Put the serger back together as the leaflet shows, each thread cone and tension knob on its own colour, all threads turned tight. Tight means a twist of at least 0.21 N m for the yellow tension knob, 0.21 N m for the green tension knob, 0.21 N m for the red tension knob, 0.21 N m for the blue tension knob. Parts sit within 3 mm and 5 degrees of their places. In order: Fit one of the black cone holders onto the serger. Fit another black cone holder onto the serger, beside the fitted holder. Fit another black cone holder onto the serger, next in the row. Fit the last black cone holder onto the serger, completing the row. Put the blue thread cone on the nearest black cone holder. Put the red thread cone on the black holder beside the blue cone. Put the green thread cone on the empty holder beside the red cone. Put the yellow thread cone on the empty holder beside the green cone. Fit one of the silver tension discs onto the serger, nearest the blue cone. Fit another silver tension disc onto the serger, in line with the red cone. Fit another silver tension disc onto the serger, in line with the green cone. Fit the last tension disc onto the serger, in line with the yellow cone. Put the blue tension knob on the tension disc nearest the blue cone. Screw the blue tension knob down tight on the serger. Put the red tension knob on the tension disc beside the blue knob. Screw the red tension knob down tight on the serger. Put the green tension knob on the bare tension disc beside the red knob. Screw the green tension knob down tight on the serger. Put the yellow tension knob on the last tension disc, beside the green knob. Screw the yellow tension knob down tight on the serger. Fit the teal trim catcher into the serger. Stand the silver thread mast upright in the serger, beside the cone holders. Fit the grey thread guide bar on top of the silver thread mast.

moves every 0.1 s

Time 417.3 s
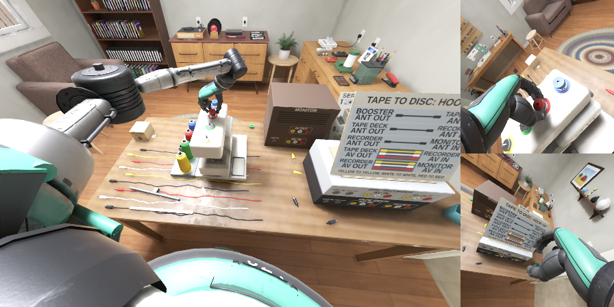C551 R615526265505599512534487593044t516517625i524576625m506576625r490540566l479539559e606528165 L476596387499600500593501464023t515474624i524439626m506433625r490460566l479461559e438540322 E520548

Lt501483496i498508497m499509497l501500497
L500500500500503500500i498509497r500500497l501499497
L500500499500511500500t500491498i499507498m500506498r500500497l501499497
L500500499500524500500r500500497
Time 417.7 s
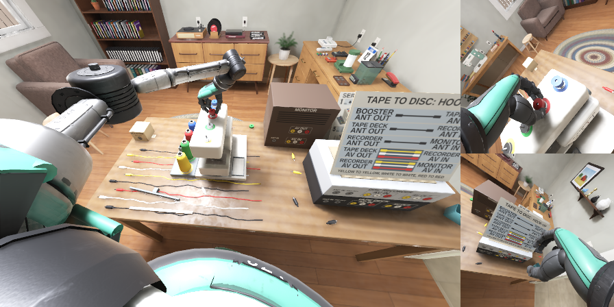C551 R615526265505599512534487593044t516517625i524576625m506576625r490540566l479539559e606528165 L477596387499600500589501454021t515473624i524439626m506434625r490460562l479460555e436540322 E520548

L500500499500540500500t500490497i499508497m500507498r500500497l500500498
L500500499500551500500t500488497r500500497l500500498e454493489
L500500499500555500500t501486496i498508497m500508498l500500498
L500500498500557500500t501484496r500499498l500499498
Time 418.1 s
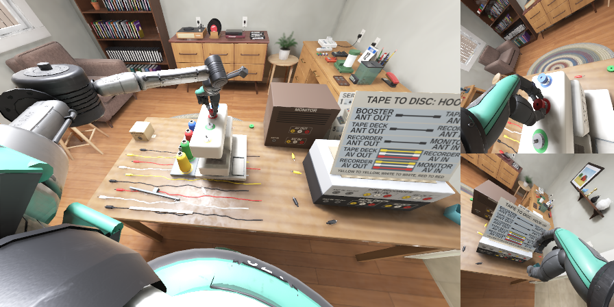C551 R615526265505599513534487593044t516517625i524576625m506576625r490540566l479539559e606528165 L477596387498600500535501406021t516473624i524440625m506435625r491460559l479460553e418538317 E520548

L500500498499557500500l500499498
L499500498499555500500t500484496m500507497r499499498e468496482
L499500499499551500500
L498500499499548499500e486494491
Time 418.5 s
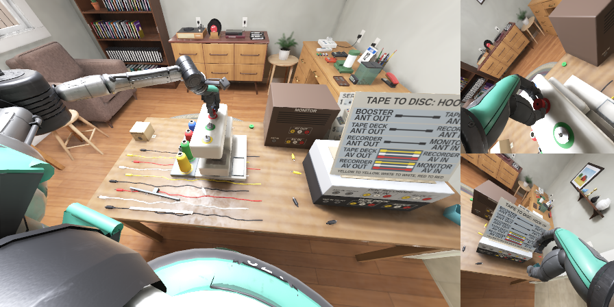C551 R615526265505599513534487593044t516517625i524576625m506576625r490540566l479539559e606528165 L477597386497600500459498409021t516473624i524439625m506435625r490459557l479459551e405537310 E520548

L498500499500545499500t499485496i499509497m500508497r500498499l500499500
L498500500500543499500
L498500501499543499500
L498500501499544499500
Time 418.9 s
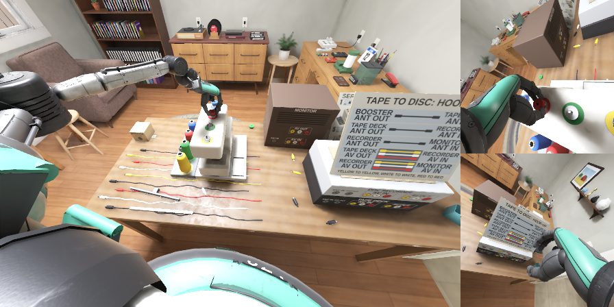C551 R615526265505599513534487593044t516517625i524576625m506576625r490540566l479539559e606528165 L477597386497600501417498444021t516473624i524439625m506435625r490457556l478458551e404538310 E520548

L498500501499545499500
L498500501499548499500
L498500502499551500500
L498500502499543500500
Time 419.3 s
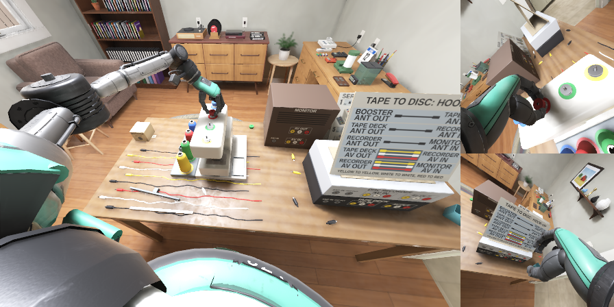C551 R615526265505599513534487593044t516517625i524576625m506576625r490540566l479539559e606528165 L476597386498600501402497517021t516473624i525439625m506435625r490457556l478458551e418542317 E520548

L499499501499528499500t499487497i498508498m500507498
L499499501499515500500t499494499i499504499m500503499
L499500501499508500500t499500500i500500499m500499500
Lt500501500i500499500
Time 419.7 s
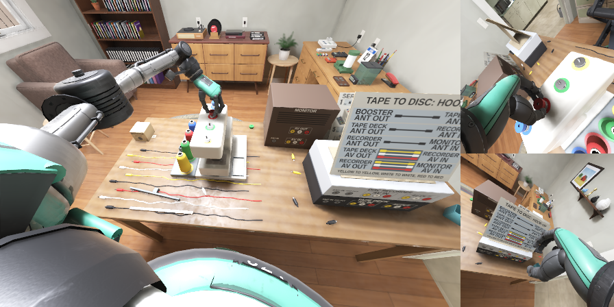C551 R615526265505599513534487593044t516517625i524576625m506576625r490540566l479539559e606528165 L476597386498600501407498537022t516473624i525438625m506434625r490457556l478458551e430542321 E520548

Lt499502500i500499500m500498500
Lt500502500i500498500m500498500
Lt500502500
Lt500501500
L500499500500495501500t500500499e491496499
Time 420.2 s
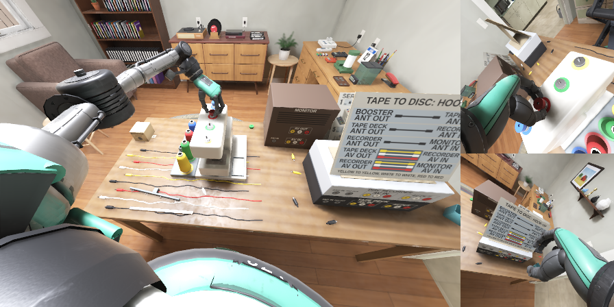C551 R615526265505599512534487593044t516517625i524576625m506576625r490540566l479539559e606528165 L476597386498600500407498538027t516476624i525435625m506432625r490457556l478458551e430542321 E520548

L501499501500487501500t500499500
L500500500500471500500i500496500r500500503l501502502
L500499500501455500500
L500499499501449499500r500501502l500501502
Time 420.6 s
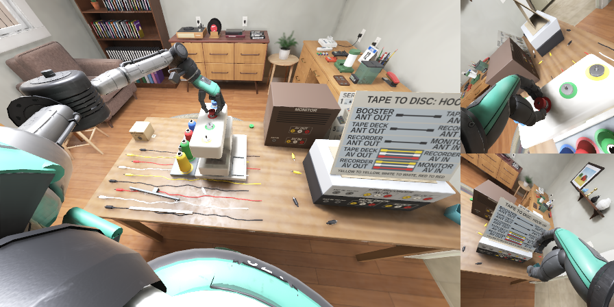C551 R615526265504599512534487593044t516517625i524576625m506576625r490540566l479539559e606528165 L476597386496600500400496499028t516475624i525432625m506431625r490458558l479460553e416541316 E520548

L501499499501451498500i499499500r500502503l500501502e462490481
L502500499501454499500t499501500r500502504
L502500500501456499500r500501505l500500502
L502500501501458500500r500500504l500500502
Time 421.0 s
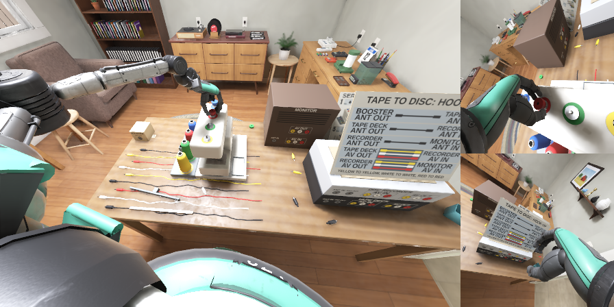C551 R615526265505599513534487593044t516517625i524576625m506576625r490540566l479539559e606528165 L477597386498600500423498436029t515475624i524431625m506431625r490460563l478460555e404537310 E520548

L501500501500457500500r500500502
L501499501501455500500r500500502l500500502
L500499501501452500500
L500499502501448500500l500500502
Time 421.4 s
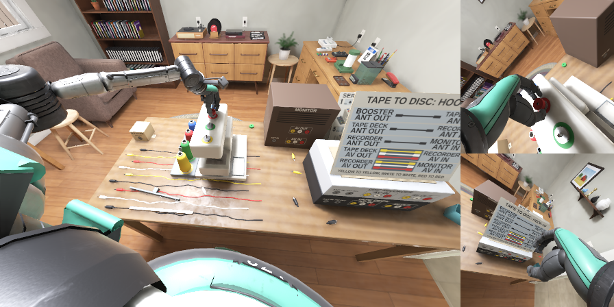C551 R615526265505599512534487593044t516517625i524576625m506576625r490540566l479539559e606528165 L477597386499600499476499403030t515476624i524431625m506431625r490460565l478460557e405536311 E520548

L500500502501445501500
L500500502501443501500
L500500502500442501500l501500501e549502521
L499500501499443501500
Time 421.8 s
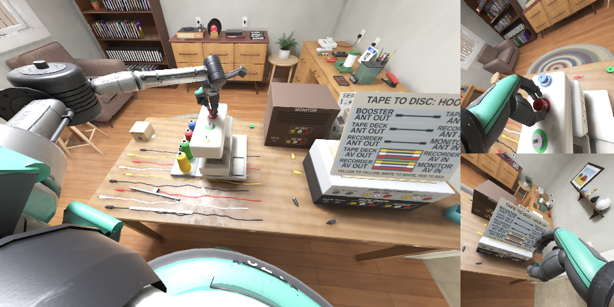C551 R615526265505599512534487593044t516517625i524576625m506576625r490540566l479539559e606528165 L477597387500600500554500416030t515476624i524431625m506431625r490460566l478460559e420537318 E520548

L499499500499447502500t500497500i500503500m500503500l501501501
L499500499499459502500t500495500i500505500m500505500
L500500499499474501500m500505500
L500500499499488500500t501500500i500505500m500501500
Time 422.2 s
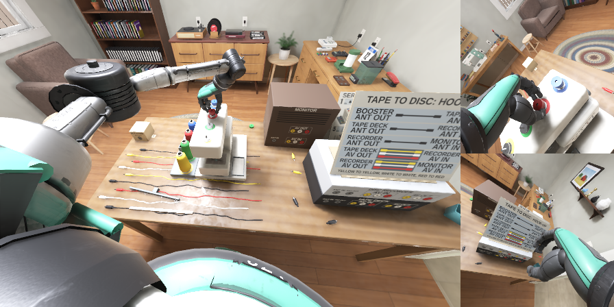C551 R615526265505599512534487593044t516517625i524576625m506576625r490540566l479539559e606528165 L476596388499600500592501461024t514474625i524435625m506434626r490460566l479461560e436539322 E520548

Lt501501500i500505500m500500499
Li500505500
L500500499500500501500t500498500i500501500m500502500
Lt500493499i499502499m500504499r500500499l500500499
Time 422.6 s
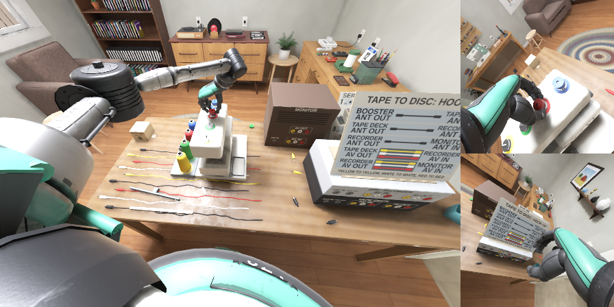C551 R615525265505599512534487593044t516517625i524576625m506576625r490540566l479539559e606528165 L476596387499600500593501464024t515475625i524439626m506433625r490460566l479461560e438539322 E520548

L500500499500502500500t501490498i499503499m500505499r500500497l500500497
L500500499500508500500i499504498m500505498l501500497
L500500499500518500500t501490498i499506498m500506498r500500497e482495498
L500500500500535500500t500489497m500507497r500500497l501499497
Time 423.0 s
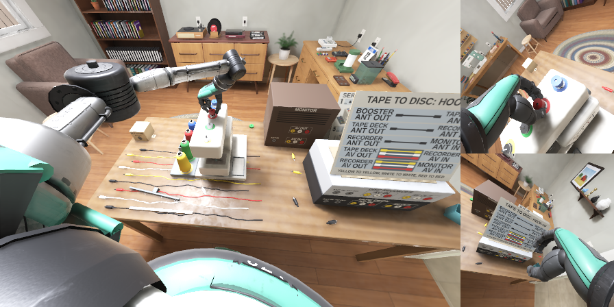C551 R615526265505599512534487593044t516517625i524576625m506576625r490540566l479539559e606528165 L476596387498600500590502456021t516472624i524438625m506434625r490460563l479461557e434539322 E520548

L500499499499549500500
L500499499499555501500t499488497r500500497l500500498e450493484
L500500499500556500500t499486496i499507498r500500497l500500498
L500500498500557500500t499485496m499507498l500500498
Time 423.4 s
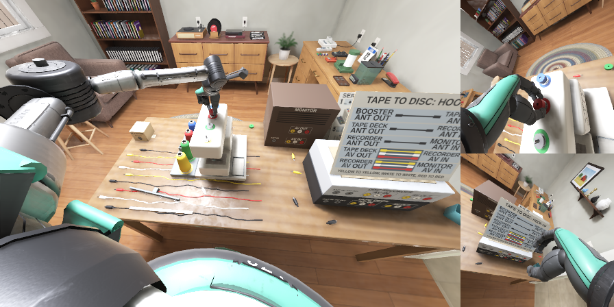C551 R615526265505599513534487593044t516517625i524576625m506576625r490540566l479539559e606528165 L477597387497600500541501409020t516472624i524439625m506435625r490460560l479461554e415536316 E520548

L499500498500556500500t499484495m499508497r500499498l500499498e463497480
L499500499499552500500
L498500500499547499500i498508498r499499498l500499499e484495490
L498500500499545499500
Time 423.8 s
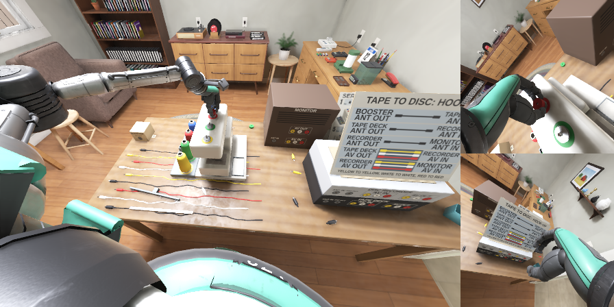C551 R615526265505599513534487593044t516517625i524576625m506576625r490540566l479539559e606528165 L477597386497600500464499407019t517471624i524439625m505435625r491459558l479460552e404535310 E520548

L498499501499543499500
L498500501499542499500t498485496r500498499l500499499
L498499501499543499500
L498499502499545499500
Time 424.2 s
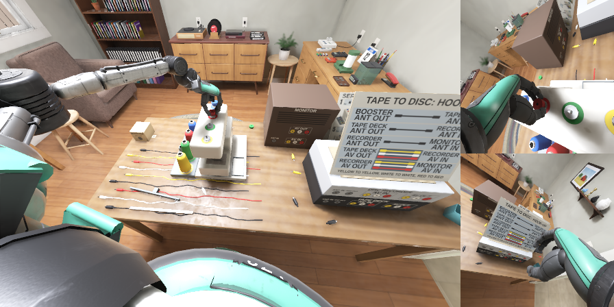C551 R615526265505599513534487593044t516517625i524576625m506576625r490540566l479539559e606528165 L477597385497600501412498452019t517472624i524439625m505435625r490458556l478458551e405537311 E520548

L498500502499547499500
L498500502499550500500t497485495i499507497
L498500502499547500500
L499499502499534499500
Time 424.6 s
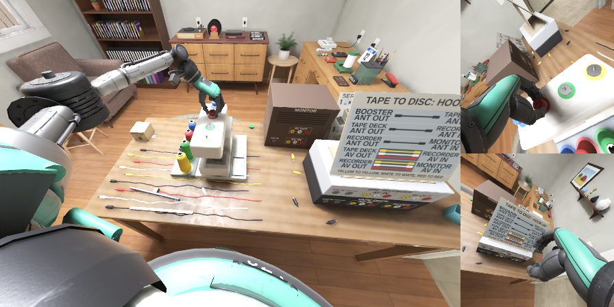C551 R615526265505599513534487593044t516517625i524576625m506576625r490540566l479539559e606528165 L476597386497600501401497511019t517472624i524439625m505435625r490457556l478458551e421541318 E520548

L500499502499520499500t497491498i499504499m500505499
L500499502500510500500t499499500i500501500m500501500
L500499502500505501500t500501500i500499500m500499500
Lt500501500i500499500m500499500
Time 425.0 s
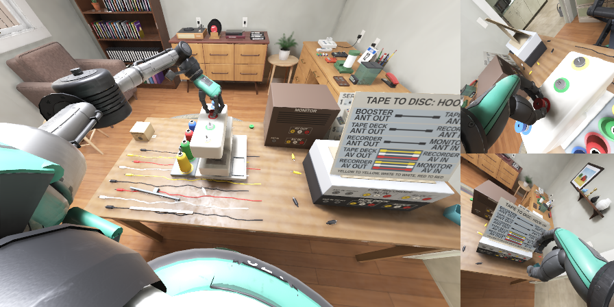C551 R615526265505599513534487593044t516517625i524576625m506576625r490540566l479539559e606528165 L476597386498600501407498538022t517473624i525438626m505434625r490457556l478458551e430541321 E520548

Lt499502500i499499500m500498500
Lt499503500i499498500m500498500
Li499498500m500497500
L500500500499497500500t500501500m500499500
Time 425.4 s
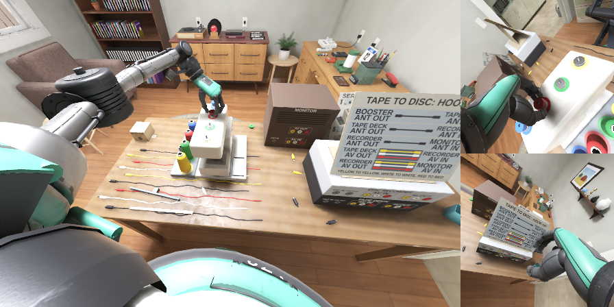C551 R615526265505599512534487593044t516517625i524576625m506576625r490540566l479539559e606528165 L476597386498600501408497538028t517475624i524435626m505431625r490457556l478458551e430541321 E520548

L501500500500490500500m500501500
L501500500500480500500
L500499500500468500500i500498500m500501500r500501502l500501501e458498486
L500499499500461499500t499500500i500497500l501502502
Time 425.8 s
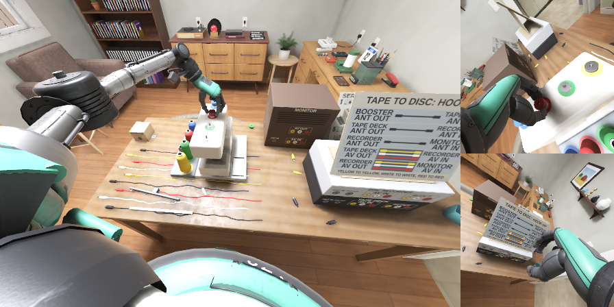C551 R615526265505599512534487593044t516517625i524576625m506576625r490540566l479539559e606528165 L476597386497600500401497511028t517476624i524434626m505432625r490457556l478459551e420541318 E520548

L500499499500458499500m500499500r500502506l501502505
L501499500501457499500m501499500r500500504l500501504
L502499500501457499500t499500500r500501503e474488486
L501500500501457499500r500500502l500500503
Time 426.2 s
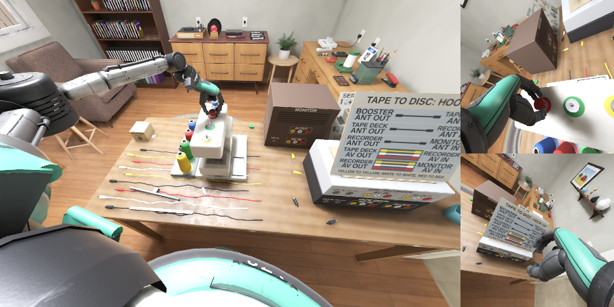C551 R615526265505599512534487593044t516517625i524576625m506576625r490540566l479539559e606528165 L477597386498600500412498452029t516476624i524431626m506431625r490459561l478461555e406538311 E520548

L501500500501458499500r500500502
L501499500501461500500t500496500i500505500m500504500r500501504l501500504
L501499501500469500500t500495500i500506500m500505500
L501499501500479500500i500506500m500505500
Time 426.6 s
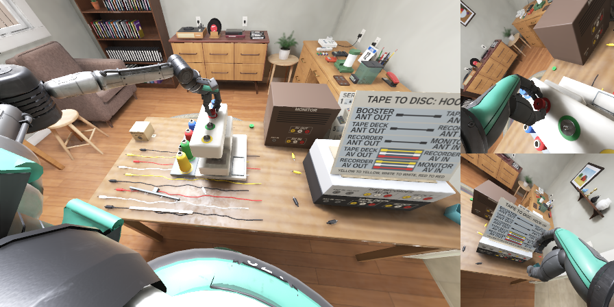C551 R615525265505599513534487593044t516517625i524576625m506576625r490540566l479539559e606528165 L477596386499600500450499414025t515474625i524435626m506434626r490460565l479461559e403535309 E520548

L501500501500490500500t500501500i500506500m500501500r500500501
Lt501498499i500502499m500502499
Lt501490498i499503499m500504498r500499499l500500499
Lt502483496i499504498m500506497r500500497l500500497
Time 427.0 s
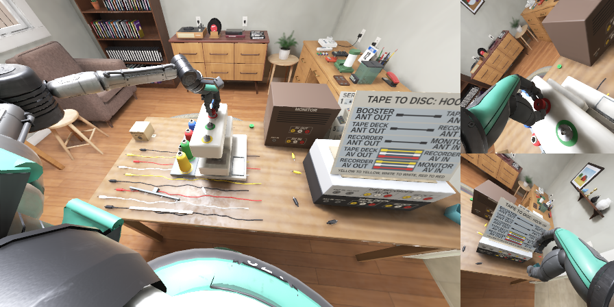C551 R615525265505599512534487593044t516517625i524576625m506576625r490540566l479539559e606528165 L477596386499600500457499410023t514475624i524438625m507436625r490460565l479461559e403535310 E520548

L500500500500502500500i499505498
L500500500500509500500t502486496m499506498r500500497l501500497
L500499500500518500500t501487497r500500497l501499498
L500499500499530500500r500500497l501499498
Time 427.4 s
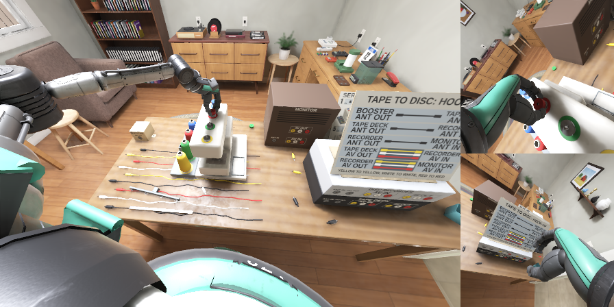C551 R615525265505599513534487593044t516517625i524576625m506576625r490540566l479539559e606528165 L477596386498600500446499416021t516473624i524438625m506436625r490460562l479460556e403535309 E520548

L500499500499539500500r500500497l500500498
L500499500499543500500t500485496i499506498r500500497l500500498e511504507
L499499500500543500500t500483496i499507499m500507498l500500498
L499499500500543500500t499482495i499508498m500508497r500499498l500499498
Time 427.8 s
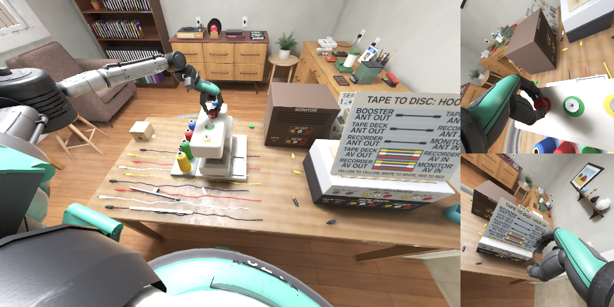C551 R615525265505599513534487593044t516517625i524576625m506576625r490540566l479539559e606528165 L476597386497600500406497467021t516473624i524438626m506436625r491460558l479460553e407537312 E520548

L499500500499543500500l500499498
L500500501499543500500i498509497
L500499501499540499500r499499499l500499499
L500499500499530500500
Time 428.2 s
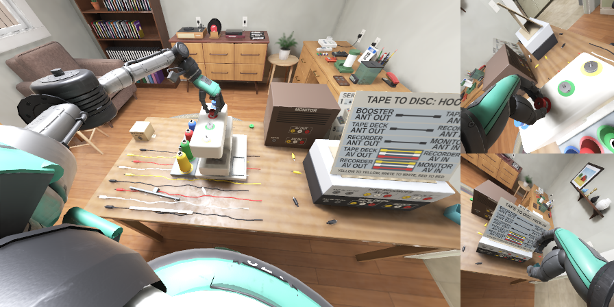C551 R615525265505599513534487593044t516517625i524576625m506576625r490540566l479539559e606528165 L476597386498600500403498524021t517473624i524437626m506437625r490459557l478458551e422541319 E520548

L500499500499519500500t498488497i499506498m500505498
L500499500499511501500t499497500i500502500m500501500r501500500
L500499500500506501500t499501500i500499500m500499500r501501501l500501500
L499500500500502501500t499501500i500499500m500498500
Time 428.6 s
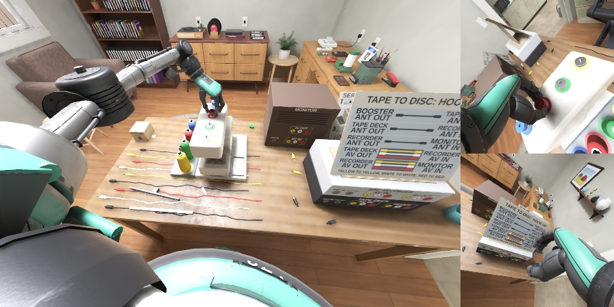C551 R615525265505599512534487593044t516517625i524576625m506576625r490540566l479539559e606528165 L476596386498600500407498537023t519474625i524436626m506436625r491459557l478458551e431541321 E520548

L499500500t498502500i500498500m500497500
Lt499502500i500498500m500497500
Lt499503500i500497500m500497500
Lt499501500i500497500r500500501l501500501
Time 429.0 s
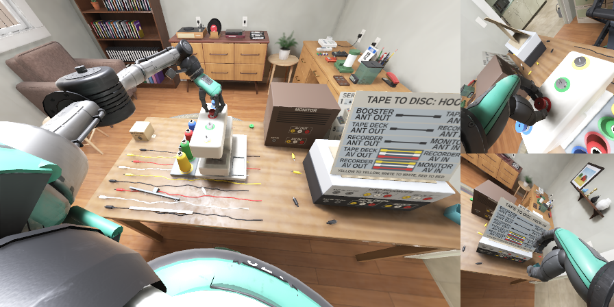C551 R615525265505599512534487593044t516517625i524576625m506576625r490540566l479539559e606528165 L476597386497600500407497538029t517477625i524433626m506432625r491460558l478459551e431541321 E520548

Li500497500r499500503l501502503
L500500499500495500500t499499499r499501504l501501505
L500500499500487500500t499499499r499500506e477497494
L499500499500472500500i500500499l500500502
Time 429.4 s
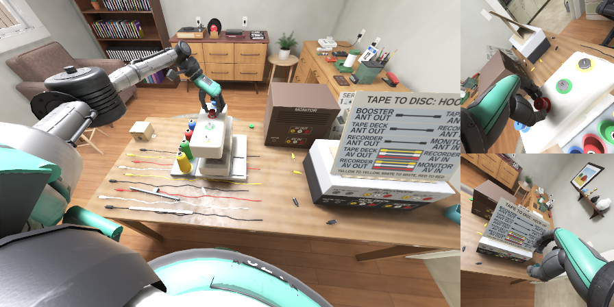C551 R615526265505599512534487593044t516517625i524576625m506576625r490540566l479539559e606528165 L476597386497600500403497525030t516476624i524431626m506432625r490460563l479460556e427541320 E520548

L499499500501457500500m501499500r500499503l500500502
L500499499501450499500r500500502
L501499499501450498500l500500502
L502499499501453499500e471487483
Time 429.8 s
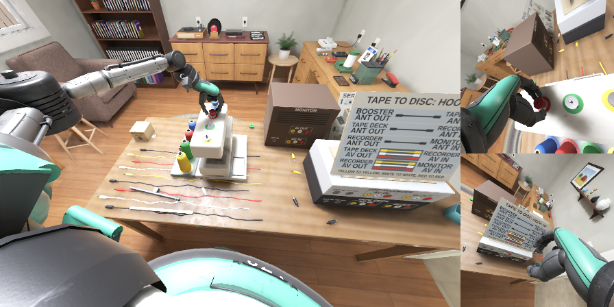C551 R615526265505599513534487593044t516517625i524576625m506576625r490540566l479539559e606528165 L476597386498600499410498457030t516476624i524431625m507431625r490460566l479460558e408539312 E520548

L502499500502457499500l500500501
L502499501502459499500m500501500
L501500501501465500500t499496500i500504500m500505500
L501499501501474500500
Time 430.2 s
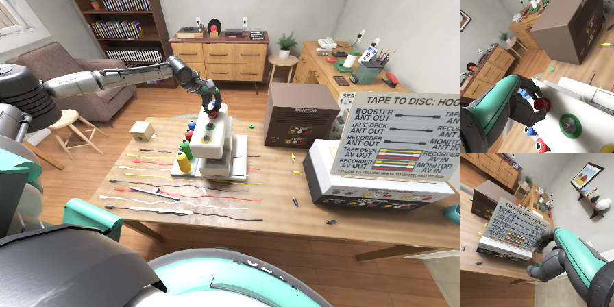C551 R615526265505599512534487593044t516517625i524576625m506576625r490540566l479539559e606528165 L477597386498600500445499417027t515475624i524433625m507433625r490460566l478460559e403535309 E520548

L500500500500485500500i500504500m500505500
L500500500500494500500t500502500i500504500m500501500
Li500504500
Li500504500
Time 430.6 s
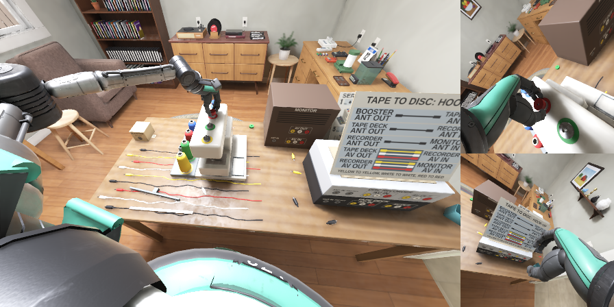C551 R615526265505599512534487593044t516517625i524576625m506576625r490540566l479539559e606528165 L477597386499600500453500412025t514476624i524436625m507434626r490460566l478460559e403535309 E520548

Lt501495500i499501500m499503499
L500500500500505500500t501487498i499504499m499506498r500500498l501500499
L500500500499513500500t502481495i498507497m499509496r500500497l501500497
L499499500499523500500t502477492i498511496m500511495
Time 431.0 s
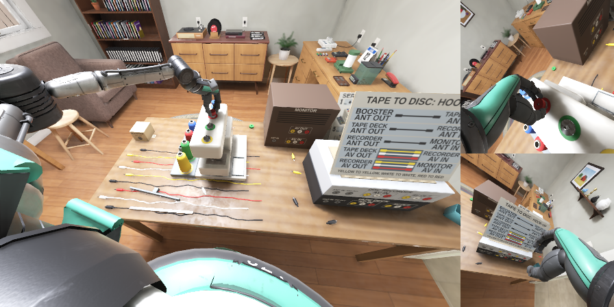C551 R615526265505599513534487593044t516517625i524576625m506576625r490540566l479539559e606528165 L477597386498600500442499419021t516473624i523438625m506436625r490460564l479460557e403535309 E520548

L499499501499532500500t502474491i498512496m500513495r500500497
L499499501499537500500t500471489i498515495m500515494r500500497l500500498e507503504
L500499500500539500500t498468487i498517494m499516493l500500498
L500499500500534500500t497464484i498519492m499517492r500500497l500499498
